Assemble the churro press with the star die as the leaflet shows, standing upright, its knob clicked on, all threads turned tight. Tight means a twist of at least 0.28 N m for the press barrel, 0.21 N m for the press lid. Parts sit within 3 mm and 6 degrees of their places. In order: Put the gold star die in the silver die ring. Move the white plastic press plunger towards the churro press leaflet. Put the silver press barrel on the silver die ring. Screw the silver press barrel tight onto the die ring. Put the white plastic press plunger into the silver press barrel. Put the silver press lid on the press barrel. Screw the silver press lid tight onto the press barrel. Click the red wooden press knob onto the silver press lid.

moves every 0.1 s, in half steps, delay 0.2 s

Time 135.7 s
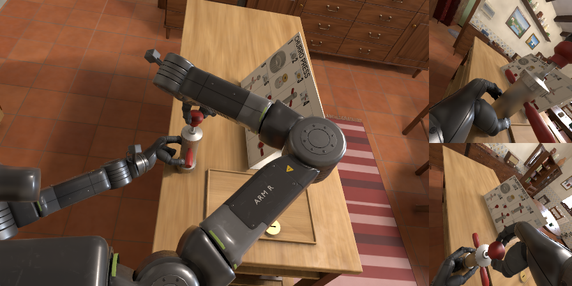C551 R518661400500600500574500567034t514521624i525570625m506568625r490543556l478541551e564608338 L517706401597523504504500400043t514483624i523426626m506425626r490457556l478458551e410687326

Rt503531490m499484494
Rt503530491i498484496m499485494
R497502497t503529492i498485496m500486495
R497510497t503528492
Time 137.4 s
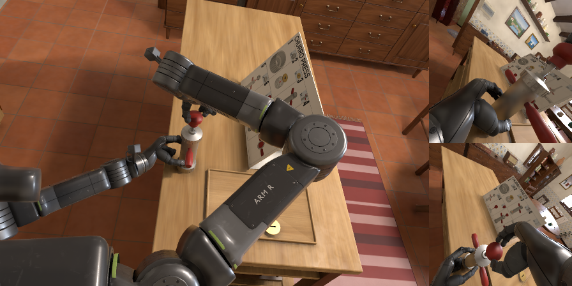C551 R519658400499600501574500567038t515518624i525572626m506570625r490543556l478541551e566607335 L516706401597522503504499400049t515487624i523423626m506423626r490457556l478458551e409687327

R598482448533500532500t500492500i499510500m500512500r500498507l501497504 L444494494t501510500i500487500m500486500r500500505l501502505
R602490446535500533500l501499505 L430488495t500511500i500487500m500486500r500501504l500501503
R594492449535500530500t500498500r500500504 L423480494t500508500i500492499m500492499r500501507l501501505
R571492461527502524500r500500502l500500502 L419476496t500504500m500498499l500501504
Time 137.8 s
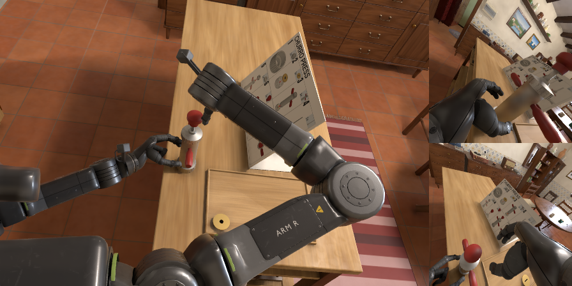C551 R535653392481596521574500567058t515510624i524583626m506582625r490541561l479539555e584622307 L506706400597523504504499400069t515495624i524411626m506410626r490458559l478460554e397688327

R548496473518502516500r500500502l500500502 L422474496r500501504l501501504
R522498487509500508500 L439476497r500500502
R508500497r500500502l500500502 L457484500r500500501
Rr500499501 L482492500
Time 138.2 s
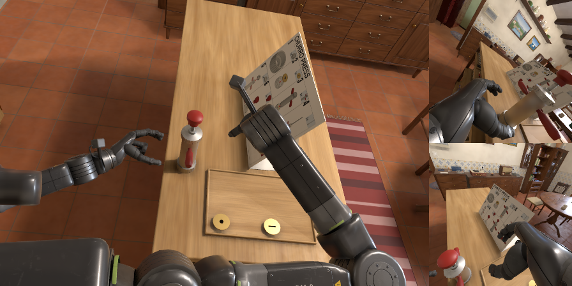C551 R548651385467587537574500567060t515509624i524584626m506584625r490541564l478539558e588635288 L491701400597522504504500400080t515501624i524406625m506406625r490460565l479461559e381686327

Rr500499501
R498498499
hold
hold
